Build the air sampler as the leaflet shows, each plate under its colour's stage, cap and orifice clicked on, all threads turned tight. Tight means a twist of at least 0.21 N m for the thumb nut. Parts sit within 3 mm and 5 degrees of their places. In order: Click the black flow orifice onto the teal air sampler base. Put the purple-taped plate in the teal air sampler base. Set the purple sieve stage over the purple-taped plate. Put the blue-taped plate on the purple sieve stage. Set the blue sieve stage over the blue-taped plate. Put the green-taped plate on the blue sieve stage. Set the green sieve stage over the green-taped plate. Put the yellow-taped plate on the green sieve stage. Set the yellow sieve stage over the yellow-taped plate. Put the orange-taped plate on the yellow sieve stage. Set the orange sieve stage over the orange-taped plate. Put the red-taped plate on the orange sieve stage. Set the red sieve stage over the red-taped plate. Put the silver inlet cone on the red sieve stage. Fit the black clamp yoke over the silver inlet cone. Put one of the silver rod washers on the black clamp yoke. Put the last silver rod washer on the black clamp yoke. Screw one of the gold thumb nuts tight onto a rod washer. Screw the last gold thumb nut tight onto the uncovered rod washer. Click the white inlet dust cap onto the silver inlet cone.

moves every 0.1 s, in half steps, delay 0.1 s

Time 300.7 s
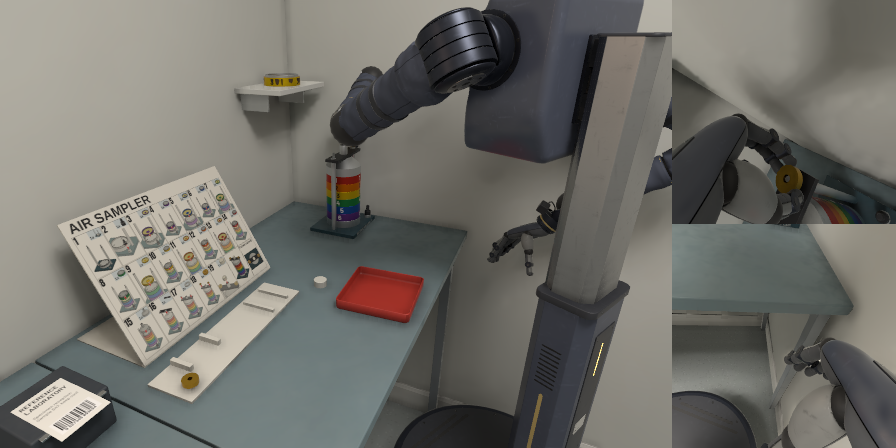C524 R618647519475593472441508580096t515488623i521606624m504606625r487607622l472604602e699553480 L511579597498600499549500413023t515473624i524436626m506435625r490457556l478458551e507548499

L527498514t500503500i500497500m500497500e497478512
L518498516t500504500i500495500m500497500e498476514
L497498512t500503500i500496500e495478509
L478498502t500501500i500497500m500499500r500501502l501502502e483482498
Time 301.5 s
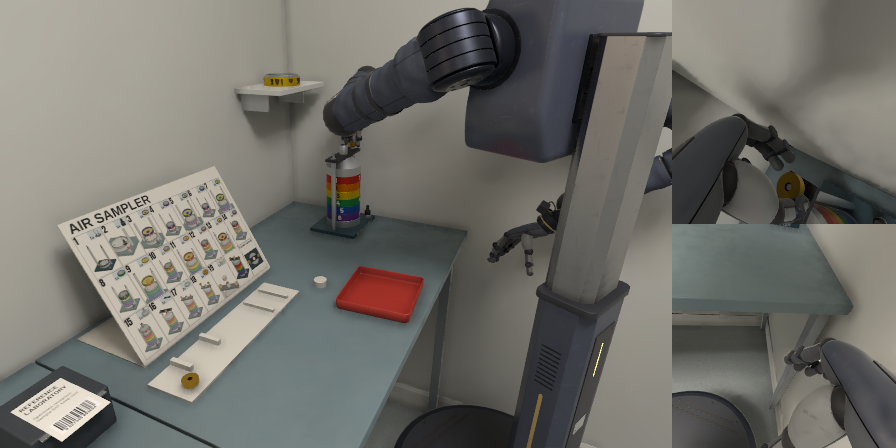C524 R618647519475593472441508580096t515488623i521606624m504606625r487607622l472604602e699552480 L508578598501600500549500413037t517482625i524430626m506431625r490459562l479460556e500542498

L515502455r500500502
L536500481t500499500r500500502l500500502
L545498515r500500502
L558500528i500505499
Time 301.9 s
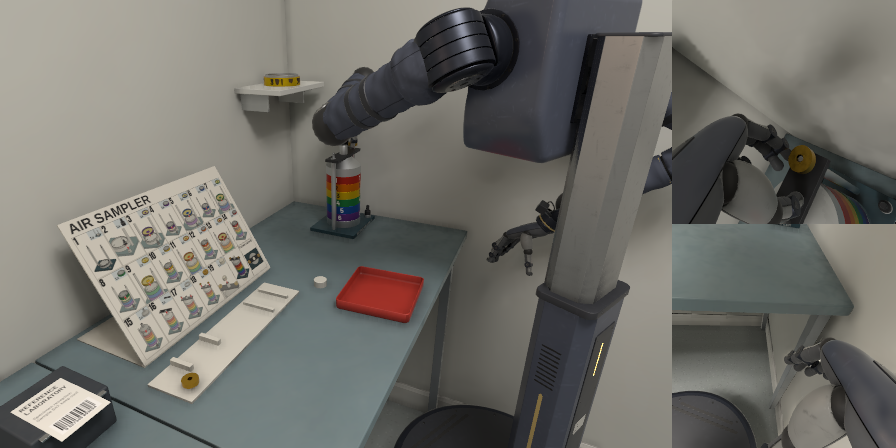C524 R617647519475593472441508580096t515488623i521606624m504606625r487607622l472604602e699552480 L509579592500600500550500414033t515476624i523424626m506431625r490459564l479461558e500545495

L557500526i500509498
L527500527i500508498
L484500528i500502500m501509498
L462498513i500499501
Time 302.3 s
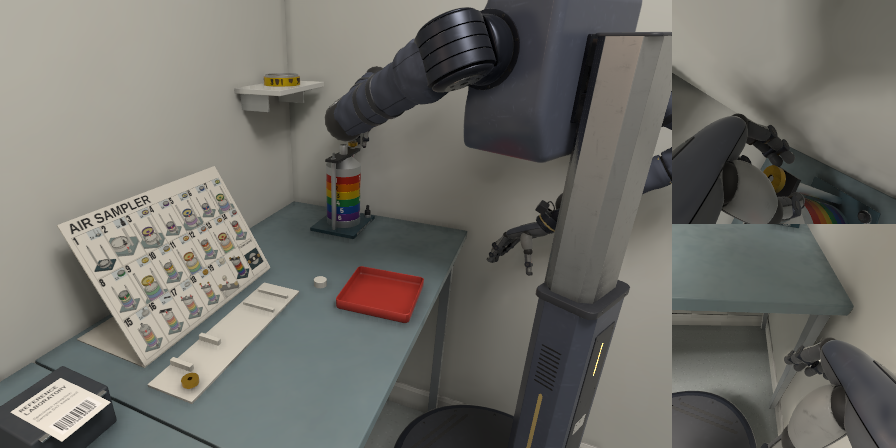C524 R618647519475593472441508580096t515488623i521606624m504606625r487607622l472604602e699553480 L516579599500600500549500413030t515476624i524432624m506429625r490459565l479461559e505543501

L461500496i500498501m500501500r500500501
L456502487m500499501
L451502480e467500478
L476502463t495494499
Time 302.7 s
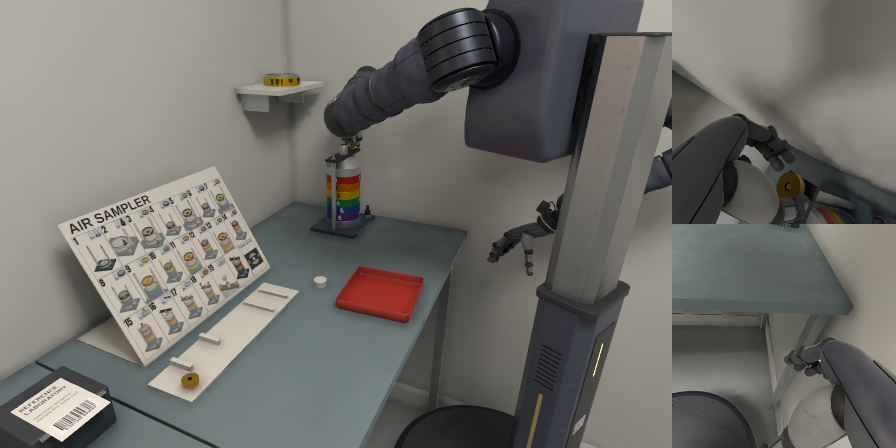C524 R618647519475593472441508580096t515488623i521606624m504606625r487607622l472604602e699553480 L508579598501600500549499413036t518482625i524430626m507431625r490459566l479460559e501543498

L512500454t498495499
L536502481t500499500
L545500515
L559500529
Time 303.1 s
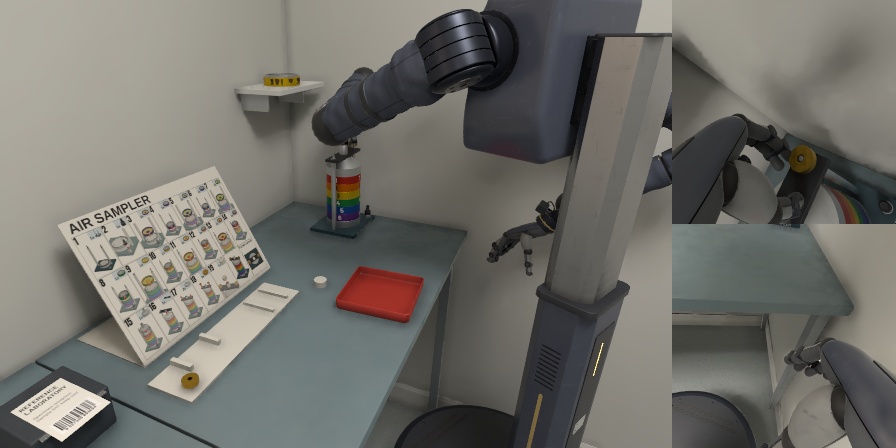C524 R617647519475593472441508580096t515488623i521606624m504606625r487607622l472604602e699553480 L509579592500600500550500414033t514476624i523425626m507430626r490459566l479460559e500545495

L560500526i501508499
L527500527i500508499
L483500527i500502500m500508498
L462498513500500500500i500499500
